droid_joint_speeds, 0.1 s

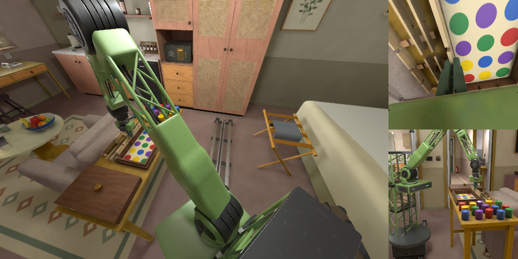R joints -11 40 113 1 26 60, 774 144 76, 1 1 -100, -76 -65 -1, 5. Torso joints 609. Base. Camera 6 147 754, 58 -42 -70, -59 -81 0

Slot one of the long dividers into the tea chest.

[0.08, -0.08, 0.33, -0.06, -0.24, -0.03, 1.00, -0.001, 0.000, 0.000, 0.00]
